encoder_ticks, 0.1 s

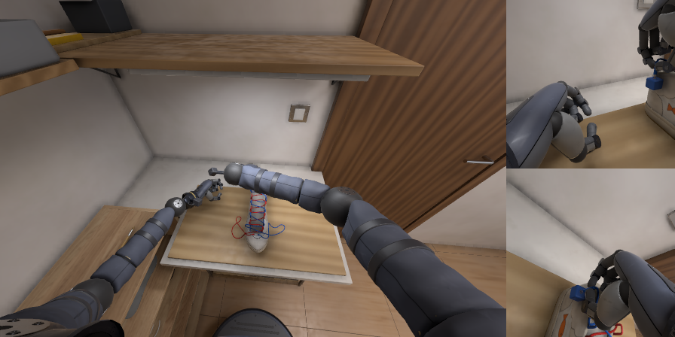R joints 66 -3 -87 65 22 -85 82, 619 56 989, 8 -17 -98, 98 -18 12, 0, tips 18 37 106, 20 53 108, 6 45 66, -10 42 59, -21 40 54. L joints 14 31 -24 79 90 -21 -23, 610 192 922, 31 -62 -72, -91 1 -40, 5, tips 17 -32 106, 18 -62 108, 7 -43 74, -10 -40 66, -21 -39 60. Torso joints 845. Base. Camera 131 7 1560, 71 6 -70, 8 -100 0
2800,2011,1053,2787,2299,1080,2979,0,18,37,106,20,53,108,6,45,66,-10,42,59,-21,40,54,2213,2402,1774,2942,3069,1811,1785,5,17,-32,106,18,-62,108,7,-43,74,-10,-40,66,-21,-39,60,845,0,0,2048

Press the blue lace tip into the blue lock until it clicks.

2798,2009,1052,2783,2298,1082,2979,0,19,45,103,21,45,104,6,45,67,-11,41,59,-21,40,53,2213,2402,1774,2941,3069,1811,1784,6,17,-32,106,18,-62,108,7,-43,74,-10,-41,66,-21,-39,60,845,0,0,2048
